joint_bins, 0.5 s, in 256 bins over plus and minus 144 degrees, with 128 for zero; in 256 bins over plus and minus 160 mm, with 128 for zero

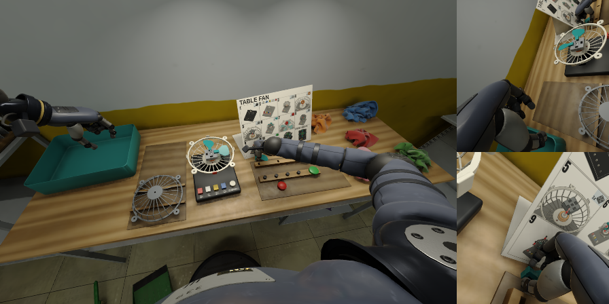R joints 53 51 -79 98 29 -57 69, 566 -259 26, 0 0 -100, 99 -11 0, 11, tips 15 28 125, 15 65 125, 7 44 74, -10 40 66, -21 39 59. L joints 81 70 -68 105 95 -67 -15, 530 298 305, 6 6 -100, -68 73 0, 26, tips 15 -19 124, 15 -76 125, 6 -44 74, -10 -40 66, -21 -39 60. Torso joints 741. Camera 125 -16 647, 62 -13 -77, -21 -98 0

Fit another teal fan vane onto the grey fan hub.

128 128 128 128 128 128 128 10 128 132 128 128 124 128 128 128 128 128 128 128 128 128 128 128 128 128 128 128 128 128 70 128 128 128 128 128 128 128 128 128 128 128 128 128 128 128 128
